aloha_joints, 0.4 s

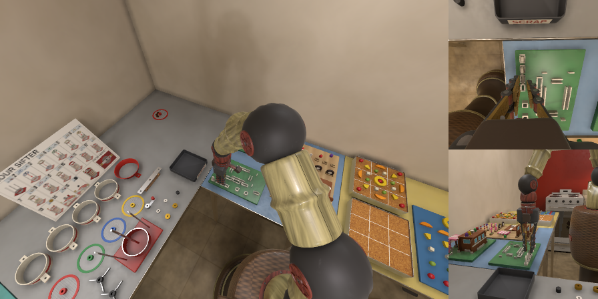R joints -35 22 31 96 0 30 -42, 472 308 71, -1 0 -100, 97 -23 -1, 16. Torso joints 273. Base. Camera 50 212 934, 57 12 -81, 21 -98 0
[-0.606, 0.392, 0.549, 1.674, 0.003, 0.527, -0.738, 0.12, 0.273, 0.000, 0.000, 0.000]

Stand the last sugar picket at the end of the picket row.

[-0.489, 0.310, 0.509, 1.703, 0.002, 0.621, -0.846, 0.15, 0.273, 0.000, 0.000, 0.000]
